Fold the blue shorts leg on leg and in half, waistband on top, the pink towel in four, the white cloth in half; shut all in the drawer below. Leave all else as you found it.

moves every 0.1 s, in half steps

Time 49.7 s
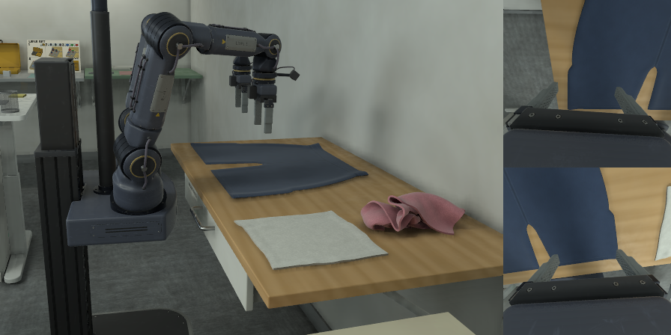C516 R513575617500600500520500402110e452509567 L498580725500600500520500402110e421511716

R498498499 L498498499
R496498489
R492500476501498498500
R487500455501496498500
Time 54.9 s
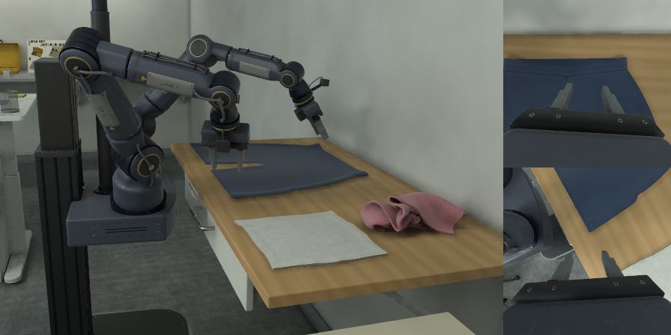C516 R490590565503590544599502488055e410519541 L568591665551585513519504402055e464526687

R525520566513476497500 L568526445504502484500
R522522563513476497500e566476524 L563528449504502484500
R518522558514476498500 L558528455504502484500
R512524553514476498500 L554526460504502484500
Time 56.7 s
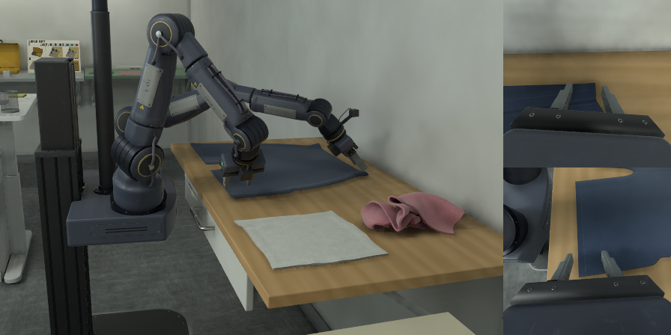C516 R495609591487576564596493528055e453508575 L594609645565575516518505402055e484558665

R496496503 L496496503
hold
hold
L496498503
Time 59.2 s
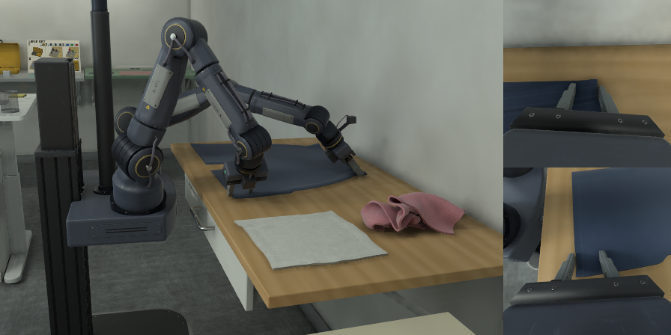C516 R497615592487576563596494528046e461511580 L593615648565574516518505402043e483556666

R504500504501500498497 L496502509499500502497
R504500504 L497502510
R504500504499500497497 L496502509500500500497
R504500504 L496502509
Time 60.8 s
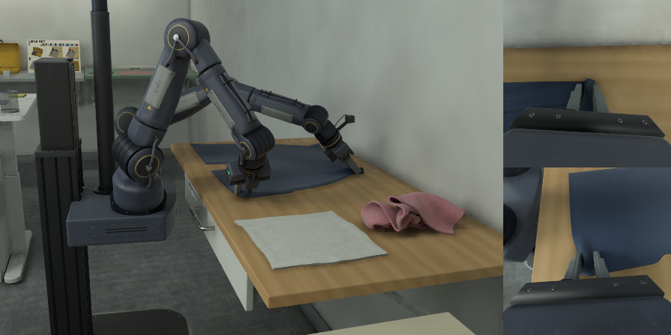C516 R499615593487576564596493528024e462511580 L593615650565574516518506402020e483554668

R497500501500500500497 L497504501499500502497
hold
R497500501499500502497 L497502501498500499497
hold
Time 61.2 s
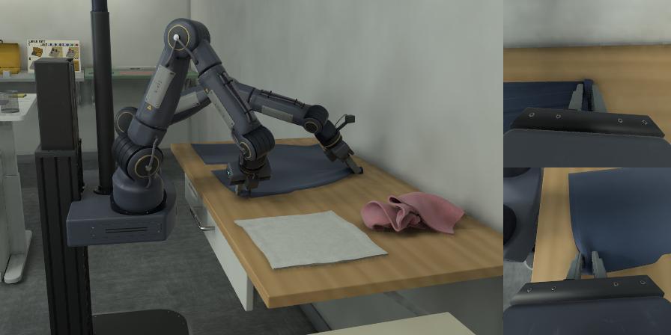C516 R500615593487576564596493528018e462511580 L593615650565574516518505402015e483554668

R497500501498500499497 L497504501499500502497
hold
R497500501500500500497 L497504501500500500497
R497500501499500502494 L497504501500500500495
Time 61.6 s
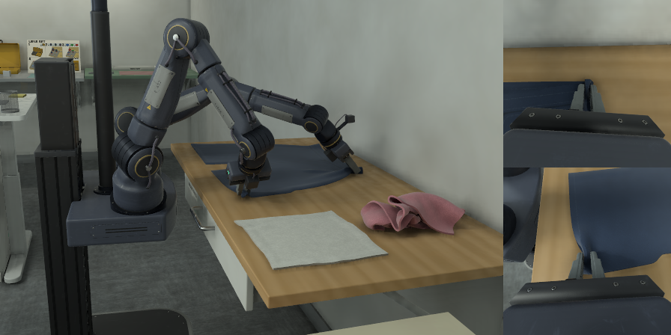C516 R500615593487576564596492528013e462511580 L593615650565574516518505402011e483554668

R497500501499500502495
L500504500499500502497
R496502503500500500497
L497504501
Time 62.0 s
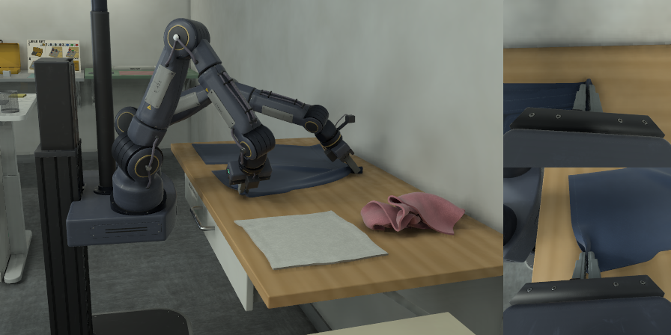C516 R500615593487576564596493528004e462511580 L593615650565575516518506402005e483555668

R495502502498500499497
L497504501500500500497
L497504501500500500504
R497502501
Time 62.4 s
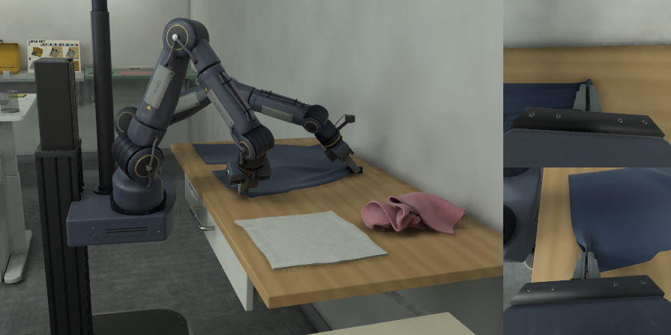C516 R500615593488576563596492528003e462511580 L593615650565574516518506402005e483554668

hold
R496494503499500502504 L497502501497500501500
R496486503496502503500 L497498501496500500500
R496472507495502502500e475488505 L496492503494500499500
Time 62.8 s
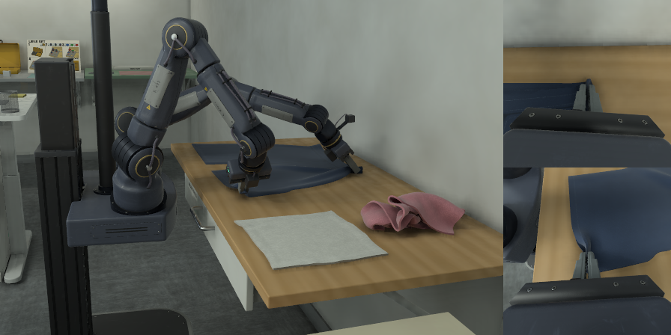C516 R500614593487577563596494527003e460510580 L593615650565575515518504402005e483554668

R497460510495502502500e463484502 L496484504492500498500
R499450515494502504500 L496478504490498497500
R498446517491502504500 L494478504487498498500
R497448519491502504500 L496478504487500498500
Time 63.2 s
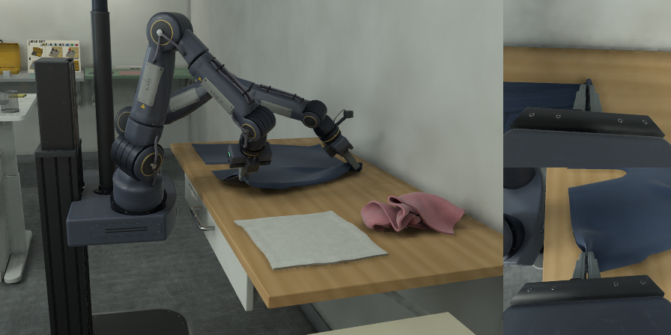C516 R500604596486580559596497526003e450507578 L592611650565575511519497402005e482550671

R497448523492504503500 L496478507487500498500
R496452525491504500500 L496480507487498498500
R496452525489502499500e457498474 L495482506487498498500
R496454527489502499500 L495484506487498500500
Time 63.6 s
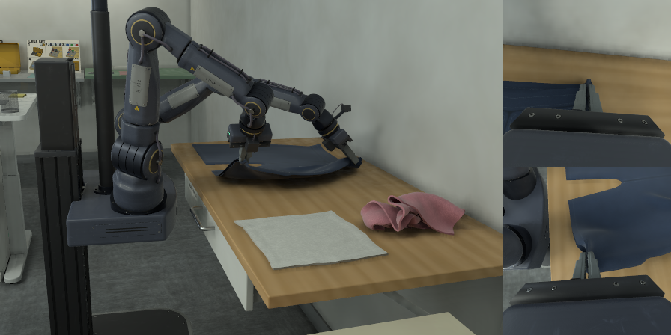C516 R500594600487584553597500524003e439506571 L592607652566575505520488403005e481547675

R494456530489502499500 L496484509488498501500
R495456533490500497500 L496484509488498501500
R494456535490500497500 L496484509487498500500
R491458536490502497500 L495486511487498500500
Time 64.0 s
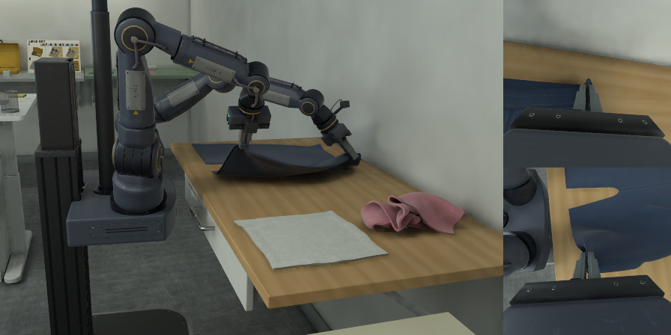C516 R499585607489588546597500523003e434507562 L591604653566575499522480404005e480545680

R489458539490502497500 L495484511488498501500
R490458542489502499500 L495486511488498501500
R489460544487502498500 L496486513487498500500
R489462548488502496500 L496488513487498500500
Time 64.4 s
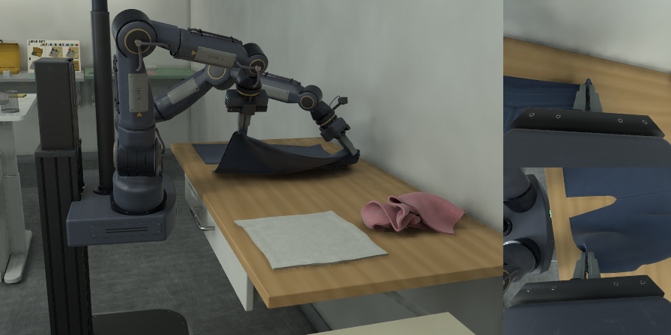C516 R498576616491592539598500522003e433508560 L590602656565575493523471407005e479543684

R488464547490502497500e496488538 L495488511488500501500
R488466550490502497500 L494488513488498501500
R488468552490502497500 L496488513487498500500
R488470552489502499500 L495492511488498501500
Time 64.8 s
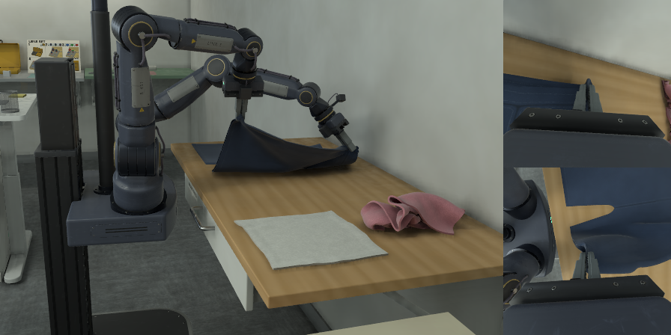C516 R496569626494595531598500521003e432505569 L590600658565575487524463410005e478542689

R489476544492502498500 L496492512490498502500
R491482536494500499500 L496494509493500501500
R492486525496500498500 L496496507494500499500
R496494513
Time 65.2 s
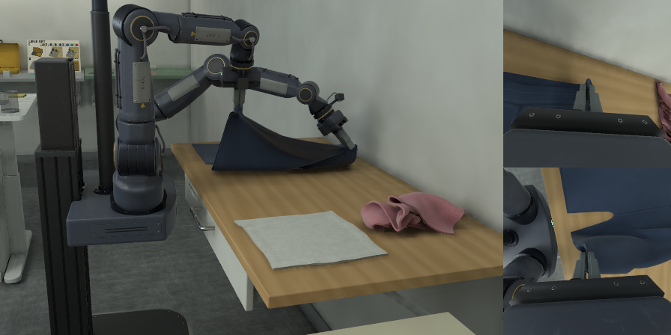C516 R495565634495596526598500520003e431504578 L589599660565574483525458413005e477541693

R496498504498500499500
L498498499
hold
R498498499
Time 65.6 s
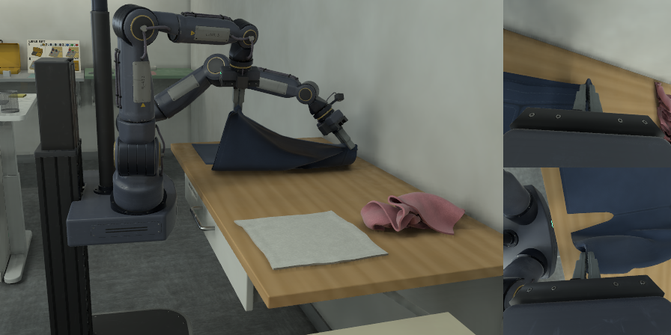C516 R494565635495597525598500520003e431504578 L589599660565574483525458413005e477541693

hold
R498498499
R499498497 L498500499
hold
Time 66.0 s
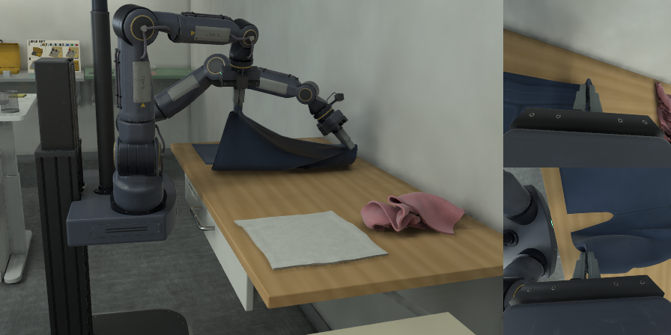C516 R495565635495597525598500520003e431504578 L589599660565574483525458413005e477541693

L498498499
hold
hold
hold
B500502500
